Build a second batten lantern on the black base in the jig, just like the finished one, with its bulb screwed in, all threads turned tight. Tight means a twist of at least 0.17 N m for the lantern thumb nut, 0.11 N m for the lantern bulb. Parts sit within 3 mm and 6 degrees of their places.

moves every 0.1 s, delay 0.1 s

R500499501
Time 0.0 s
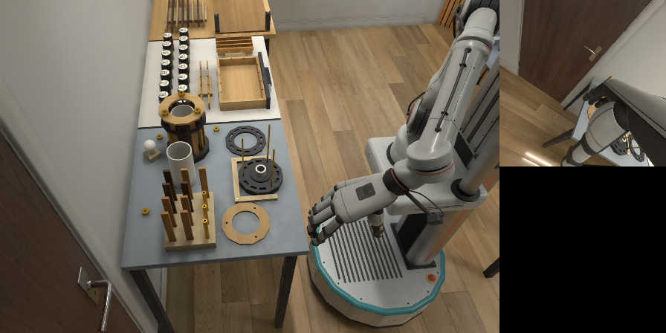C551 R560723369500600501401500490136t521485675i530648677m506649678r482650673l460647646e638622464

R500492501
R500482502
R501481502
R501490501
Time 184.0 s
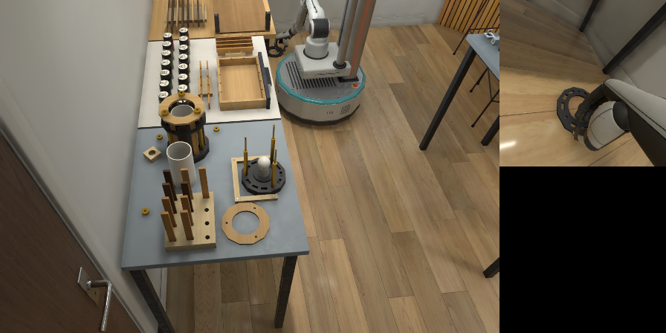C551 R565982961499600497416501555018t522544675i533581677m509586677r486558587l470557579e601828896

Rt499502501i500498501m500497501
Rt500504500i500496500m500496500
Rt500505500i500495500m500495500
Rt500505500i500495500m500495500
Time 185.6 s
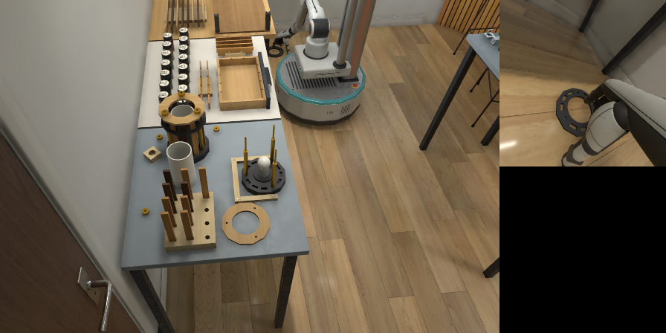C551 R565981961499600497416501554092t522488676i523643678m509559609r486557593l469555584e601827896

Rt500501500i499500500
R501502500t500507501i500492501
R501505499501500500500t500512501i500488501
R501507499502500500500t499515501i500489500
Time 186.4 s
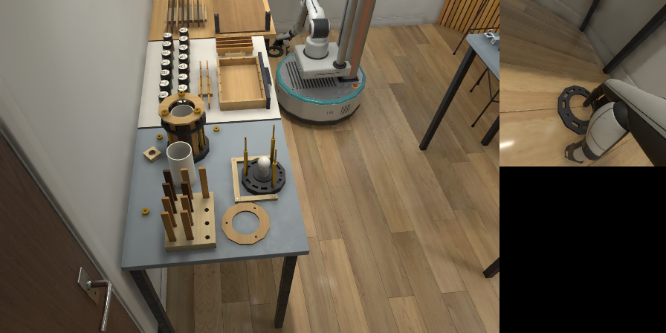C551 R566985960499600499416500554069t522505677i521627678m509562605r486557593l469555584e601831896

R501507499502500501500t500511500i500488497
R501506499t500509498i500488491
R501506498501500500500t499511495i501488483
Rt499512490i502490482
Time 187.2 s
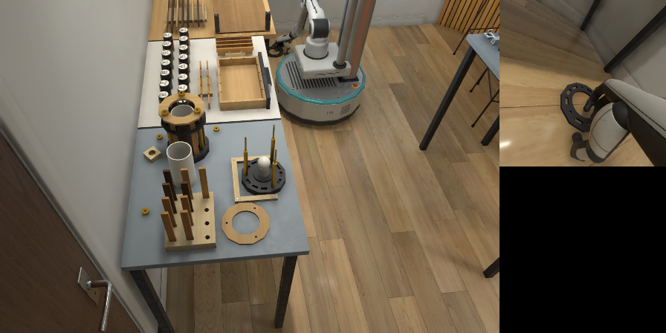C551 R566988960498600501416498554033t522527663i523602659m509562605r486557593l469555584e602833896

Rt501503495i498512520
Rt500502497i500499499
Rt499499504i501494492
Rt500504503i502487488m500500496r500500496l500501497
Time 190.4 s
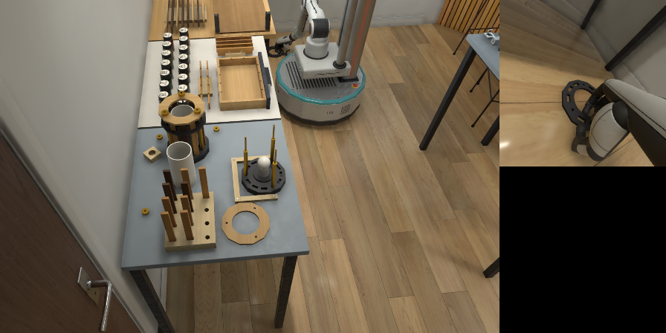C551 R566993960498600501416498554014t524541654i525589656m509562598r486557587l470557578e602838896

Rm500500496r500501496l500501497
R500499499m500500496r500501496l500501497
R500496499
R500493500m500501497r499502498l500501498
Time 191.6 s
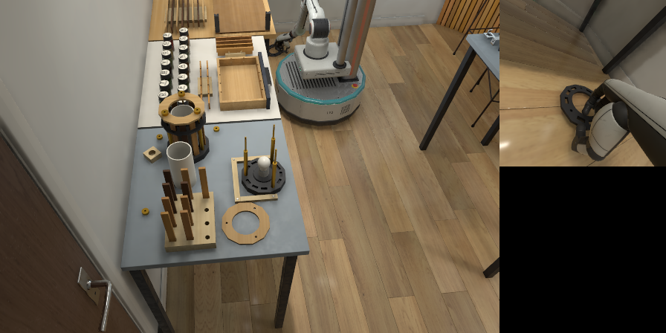C551 R566986960498600502416498554014t525542654i525590657m509564589r486561580l469559573e602831896

hold
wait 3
R500505500
R500512500
R500514499
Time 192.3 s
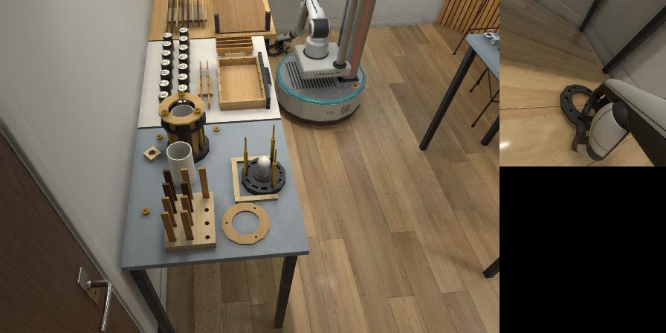C551 R566986960498600501416498554014t524542654i525590657m509564589r486561580l469559573e602832896

R500511500t501508497i502491496
Rt500503499i500497499
Rt500500499i500501501
Rt499499500i499502501
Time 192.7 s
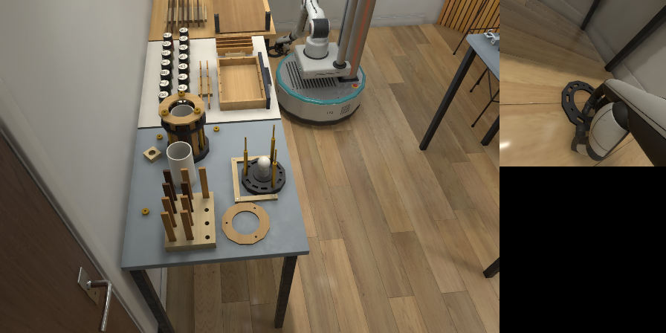C551 R566992960498600501416498554014t525541655i525589656m509564589r486561580l469559573e602837896

R500500500t500498500i500503501
Rt500497500i500504500
Rt499494500i499507499m500499503r500499502l500499502
Ri499507499m500499508r500498506l500498505
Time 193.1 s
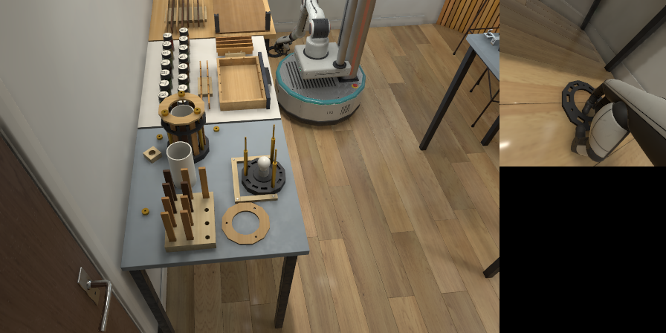C551 R566992960498600501416498554018t525539654i525593657m509564589r486561580l469559573e602837896

Rm500497511r500498505l500498504
Rm500498510r500498509l501498508
Rm500500508
Rr500499507l501499506
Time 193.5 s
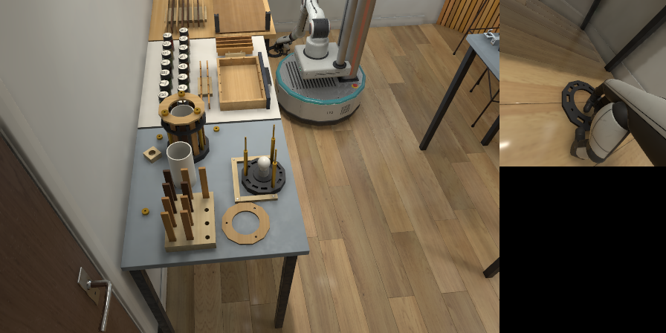C551 R566992960498600501416498554024t524534654i524599656m509561601r486558588l469556580e602837896

Rm499501503
Rl501500502
Rm500500501r500500501
R499496500
R493481504
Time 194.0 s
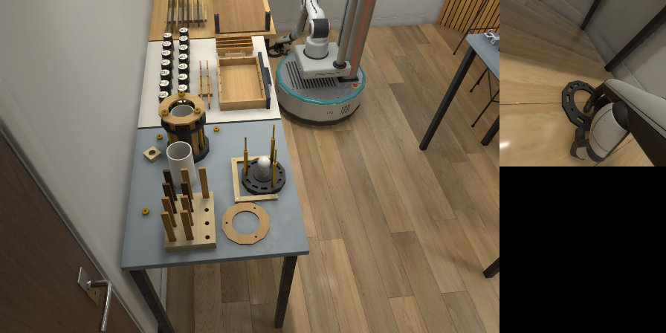C551 R566992960498600501416498554025t523534654i524599656m508562605r486557593l470556584e602837896

R484467509500500499500
R470471517499500498500
R461485520498501497500
R473494513
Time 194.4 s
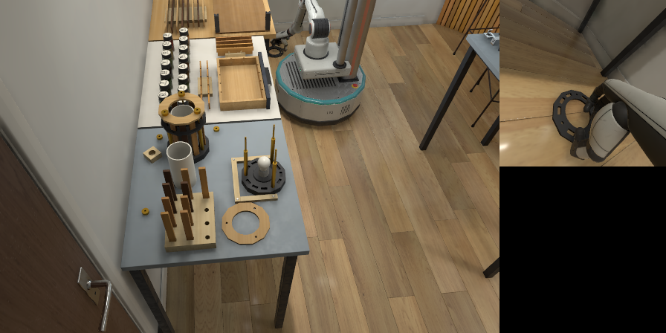C551 R559982964499600501416498555025t523534654i524599656m509562605r486557594l470556585e597830895

hold
R500498501i500499500
hold
Ri499500500
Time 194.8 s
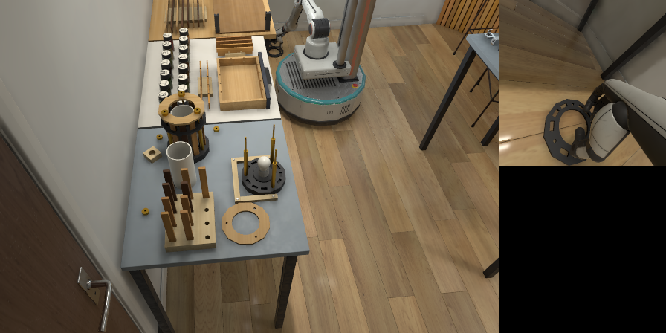C551 R552980967501600500417501555025t523534654i524599656m509562605r486557594l470556585e593831895

R500500500t500494507i499512504m499502507r500500502
Rt500470518i500532506m498516530r499504521l500498509
Rt499442514i502558501m496561552r495535555l498508540
Rt496429494i506572487m498599541r492590559l492557563
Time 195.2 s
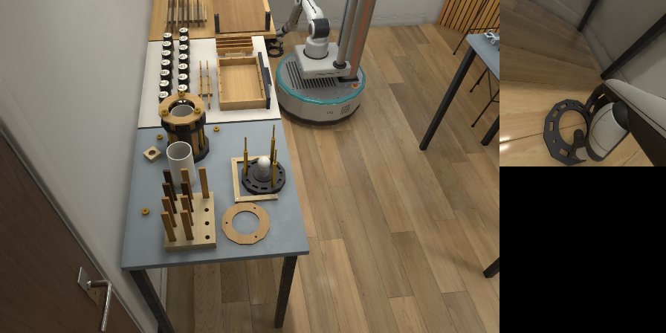C551 R552981967501600500417501555041t524526663i523611661m508565615r486557599l470555586e593831895

Rt494444480i503544489m499604511r496618528l485614531
Rt495469480i505528488r500587499l487612492
R500499500500500500500t501489489i503509495m500528490r504538488l495569467
Rt503496494m500508496r502516491l500519482
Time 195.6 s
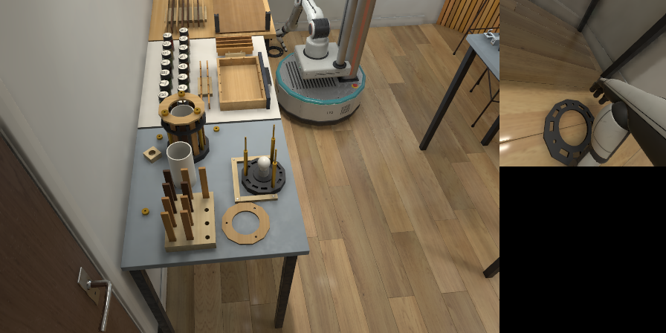C551 R552981968501600500417501555136t518451654i527678651m506677652r480670652l456658637e593831895

Rt503498497l500506492
Rt501502501i500497503m500498503r500503501l502498503
R500505500t500509506i500491509m500492509r500492509l503493509
R500509499t500511511i500488512m500488512r500488512
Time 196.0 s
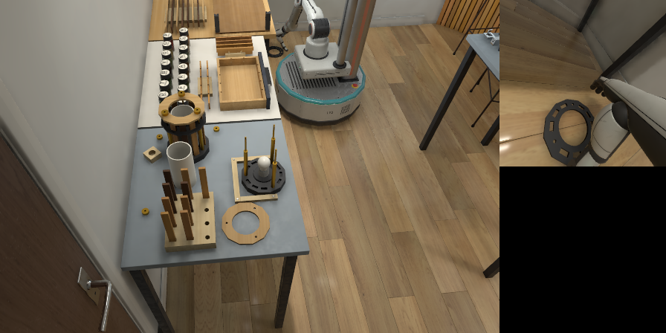C551 R552981968501600500417501555136t521448649i530684648m506685649r482685644l456678617e593831895

R500508499t500512512i500488512m500488512r500487512l503490510
Rt500511509i500489511m500488511r500489510l502491509
Rt501507505i500500499m500500499r500496504l501496504
Rt500504502i500498500m500500499r500497502l500497503
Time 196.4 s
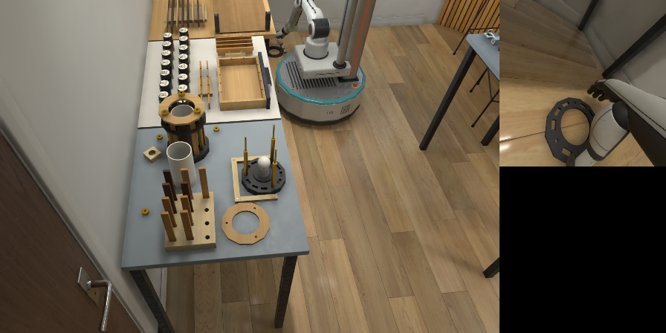C551 R552984967501600500417501555136t521460661i530672661m506672662r482672658l459667630e593834895

Rt500498499i500496503m500497503r500498501l500498502
Rt499498498i500497503m500496504
Ri500497503m500495504
Rt500502500i500498501
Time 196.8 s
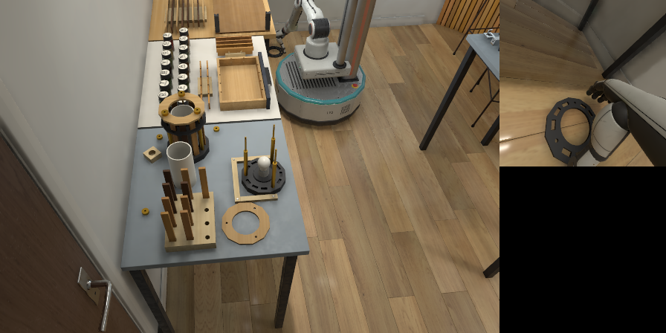C551 R552984967501600500417501555136t521464663i530666665m506667666r482666662l460662635e593834895

Rt501503502i500501500m500499500
Rt501506503i500497502m500498501
R500501499500498500500t500503502i500496503m500496503r500496503l500496503
R499505496500494500500t500505503i500495504
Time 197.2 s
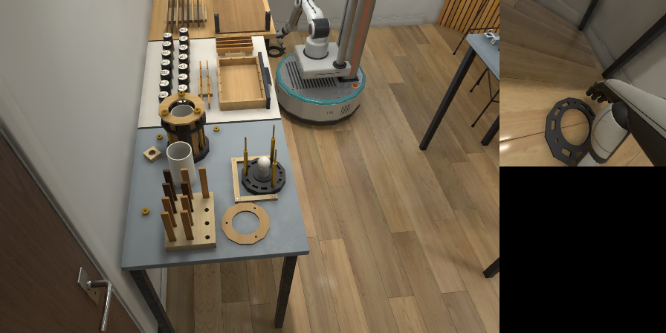C551 R552984967501600500417501555136t521467665i530666666m506665667r482666662l460662635e593834895

R498508495500493500500t500504502i500499501m500501500
R499509497500496500500t501500500i500499501m500499501
R500507500t500501501i500499500m499500500
R500504500t500505501i500495502m500497501
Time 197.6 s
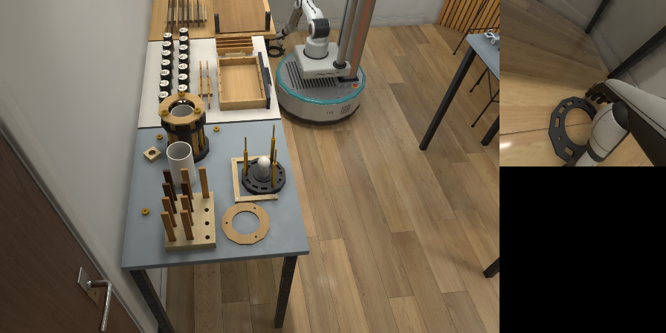C551 R552987966501600500413501548136t521472667i530662669m506663669r483662665l460658638e593838895

R500502500t500499500i500499501m500499501
Rt500501500m501500500
Rt500505503i500498501m500498501
Rt500499500i500500499m500500501
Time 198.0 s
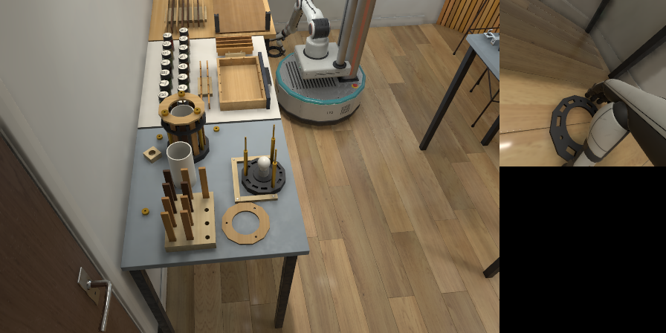C551 R552989966501600500413501549136t521473668i530660670m506661670r483662665l460658638e593839895

Rt500498499i500501499
Rt500501502i500497503m500497503r500496503l500497503
Rt500509506i500491507m500490506r500490507l500491506
Rt500511506i500488507m500487506r500488507l500489508
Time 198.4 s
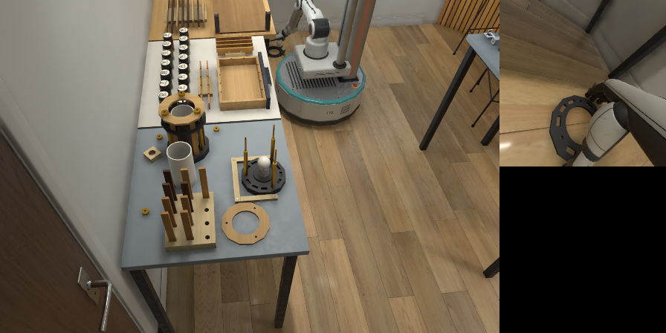C551 R552988966501600500413501549136t521473668i530660670m506661672r483661666l460658638e593839895

Rt500507503i500498501m500497501r500493504l500493505
Rt500506501i500498500m500498499
Rt500505500i500497500m500500498
Rt501507502i500492503m500496502r500498501l500498501
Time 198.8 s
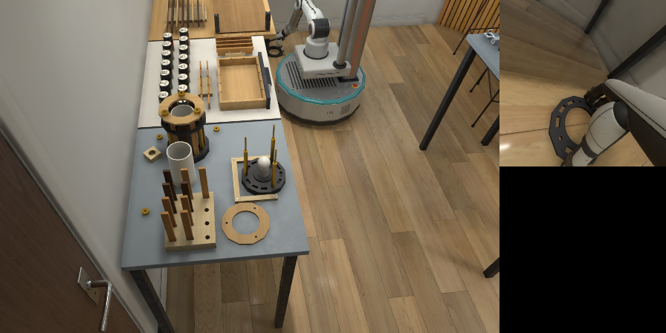C551 R551988966500600500413500549136t521478672i530656674m506657674r483651672l460648645e593839895

Rm500495502r500497501
hold
hold
hold
R501499499
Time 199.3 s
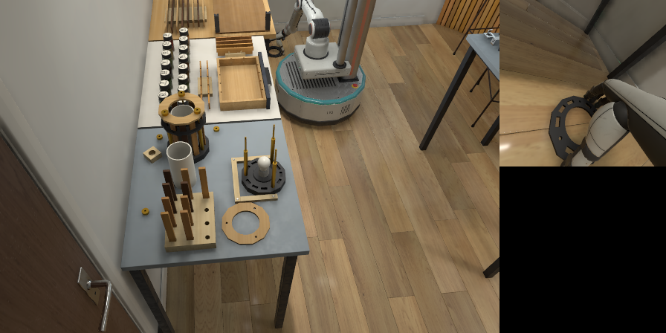C551 R551988966500600500413500549136t521478672i530655674m506656675r483650673l460646646e593839895

R501496498
R500493499
R500490500
R500490499t500506502i499497501m500499501
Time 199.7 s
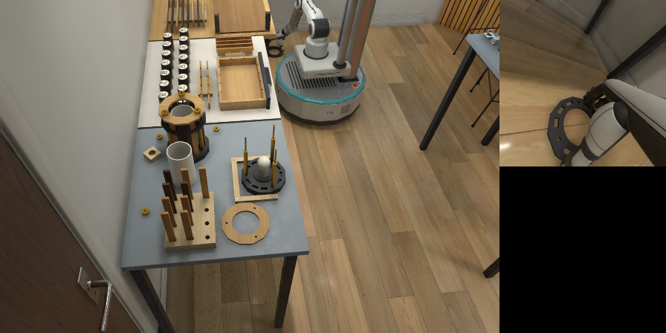C551 R552986966501600500413500549136t522482674i530650676m506653675r483649673l460646646e593837895

R500491500t500504501i500499501m500499501
R500490500t500504501i500498501m500498501
R500491499t499499501m500496502
Rm500496502
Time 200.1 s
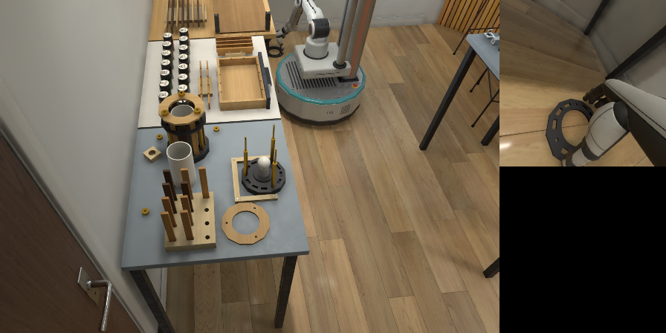C551 R552982966501600500413501549136t522488675i530647677m506651677r483649673l460646646e593834895

R500498500t499499500
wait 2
Rt500499500
R500500499t500497499i500503499m500502499r500502499l500502499
R500501499500499501500t500491496i500509496m500508496r500508496l500507495
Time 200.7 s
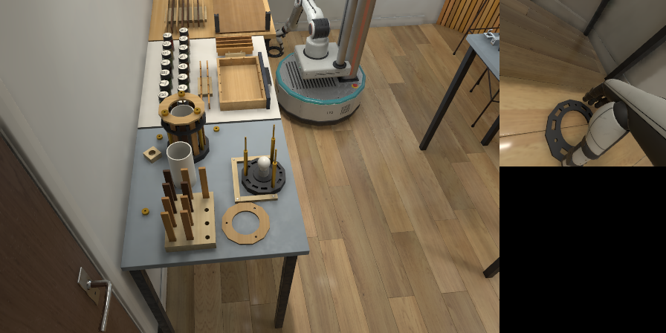C551 R552981966501600500413501549136t521486675i530646677m506648678r483649673l460646646e593832895

R500503499t500487493i500513493m500513493r500510494l501511493
R501503499501499501500t500488493i500512493r500511494l500510493
R501502500i500507496m500506496r500507496
R500502500500500500500
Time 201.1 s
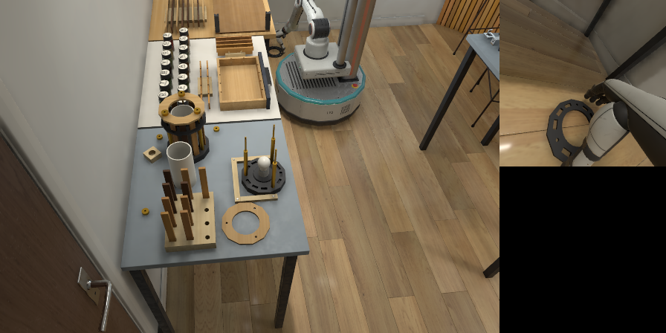C551 R552983966500600500412500547136t521474669i530658671m506659672r482658667l460656639e594834895

R500503500
R500503500
R500503500
R500502500
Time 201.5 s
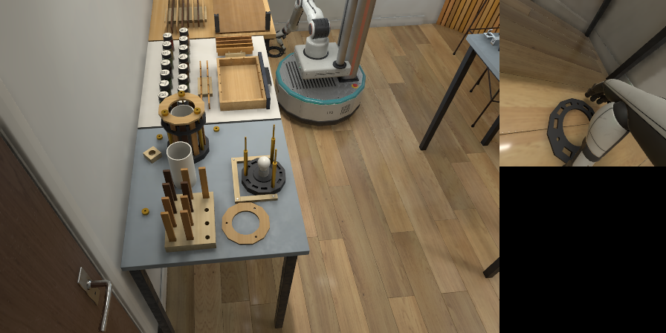C551 R552984966500600500412500547136t521472668i530661670m506661671r482662666l460658638e594835895

R500503500
R500504500
R500505500
R500504500
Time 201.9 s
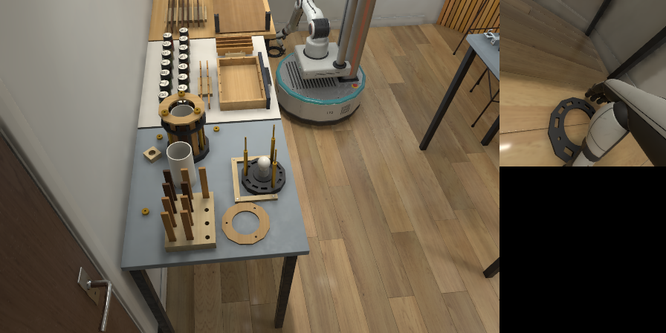C551 R552986966500600500412500547136t521472668i530661670m506661671r482662666l460658638e594837895

R500504499
R500503500
hold
hold
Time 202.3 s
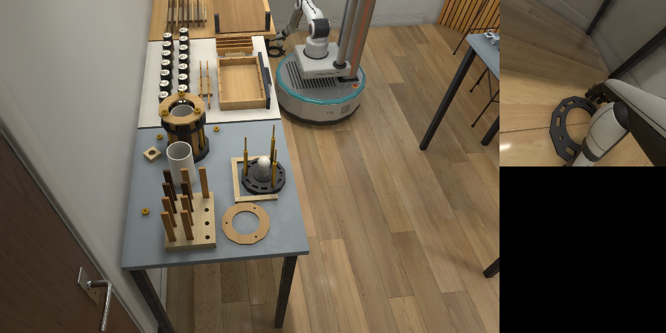C551 R552988966500600500412500547136t521472668i530661670m506661671r482662666l460658638e594839895

R500499500
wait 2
Rt500506504i500492505m500495504r500494504l500495504
Rt500512507i500487507m500489507r500488507l500489507
Rt500512507i500485507m500488506r500487506l500489508
Rt500509505i500497501m500487504r500489503l500491506
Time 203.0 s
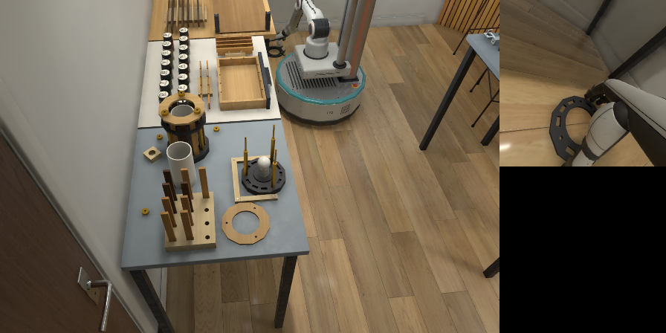C551 R552988966500600500412500547136t521476671i530656674m506657674r482657669l460653642e594839895

Rt500506501i500495502m499500499r500497501l500498502
Rt500506500
Ri500494502
Rm500501499
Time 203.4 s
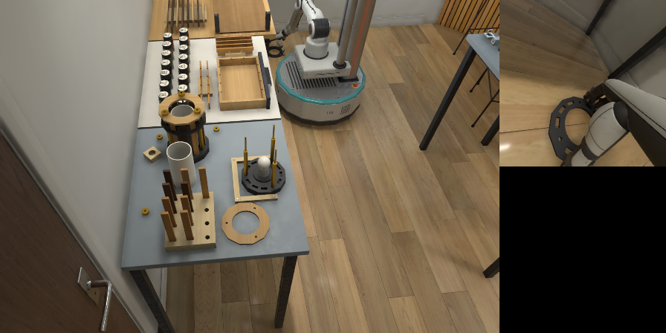C551 R552988966500600500412499547136t521477672i530654675m506654675r482648672l460646647e594839895

Rt499503501m501499500r500498501
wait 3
Ri499493502m499499500r500499500
R500500499
R500499499
hold
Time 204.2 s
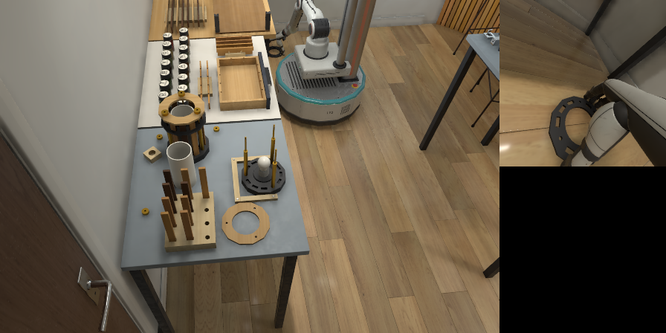C551 R552988966499600500412499548136t521478672i530654674m505654675r482649673l460646646e594839895

R501498499
hold
R500497500
R500497500t500504501i500493503m500498501l501499500
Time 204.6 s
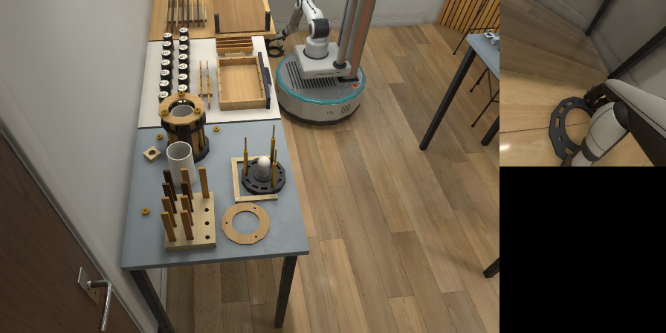C551 R552987966499600500412499548136t521479672i530653674m505654675r482648673l460646646e594838895

R500497500
R500498499t500504501
Rl500500501
R500499499t500504501i500496501m500499500
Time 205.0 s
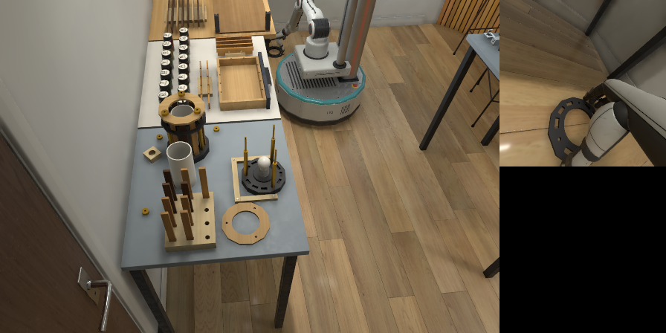C551 R552986966500600500412499548136t521482673i530649677m505652676r482648673l461645646e594837895

Rt500504501i500496501
Rt500505501i500496501
R500500500t500507502i500494502m500497501r500499500l500499501
Rt500507502
Rt500508502i500494502m500497501
